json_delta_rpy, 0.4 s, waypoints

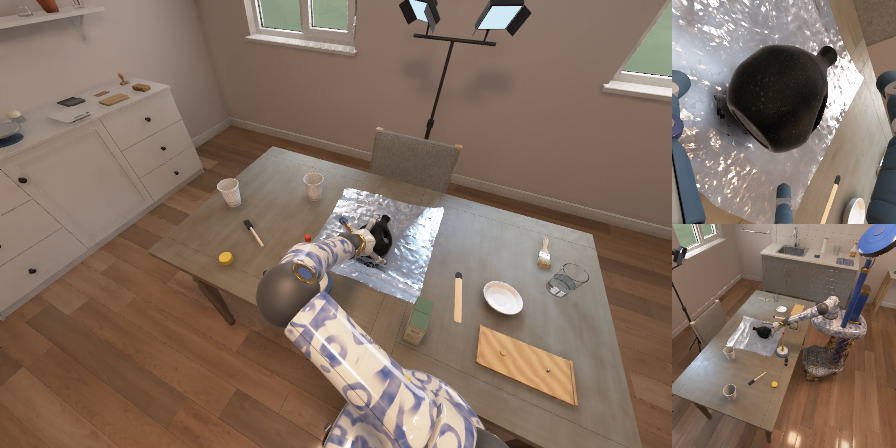R 624 240 111, 71 -15 -69, 15 -92 36, 142, tips 0 -93 140, 80 46 140, -80 46 140. Base. Head 17 47. Camera 16 175 844, 65 20 -73, 29 -96 0

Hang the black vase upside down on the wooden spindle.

{"arm": {"position": {"x": 47.6, "y": -12.3, "z": -42.0}, "rotation": {"roll": 0.2, "pitch": -0.7, "yaw": 0.1}, "thumb": {"thumb_x": 0.0, "thumb_y": 0.5, "thumb_z": -0.3}, "index": {"index_x": 0.3, "index_y": 0.1, "index_z": -0.2}, "middle": {"middle_x": -0.3, "middle_y": 0.1, "middle_z": -0.2}}, "base": {"forward": -0.1, "left": -0.1, "turn_left": 0.0}}
